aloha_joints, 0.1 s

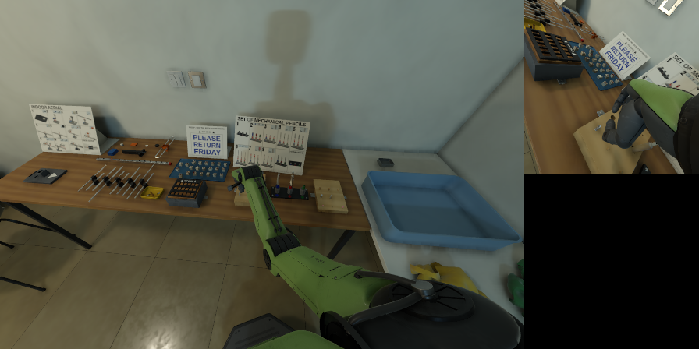R joints 34 -7 68 -60 -9, 680 -75 101, 8 2 -100, 98 18 9, 8, tips 18 31 106, 18 63 108, 6 44 74, -10 40 66. Torso joints 760. Base. Head -17 45. Camera 128 -24 737, 67 -20 -71, -29 -96 0
[0.586, -0.123, 1.184, -1.048, -0.152, 0.08, 0.018, 0.031, 0.106, 0.018, 0.063, 0.108, 0.006, 0.044, 0.074, -0.010, 0.040, 0.066, 0.760, 0.000, 0.000, 0.000, -0.293, 0.791]

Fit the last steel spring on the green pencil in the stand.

[0.581, -0.119, 1.123, -0.980, -0.145, 0.09, 0.018, 0.031, 0.106, 0.018, 0.063, 0.107, 0.006, 0.044, 0.073, -0.010, 0.040, 0.066, 0.760, 0.000, 0.000, -0.001, -0.293, 0.791]
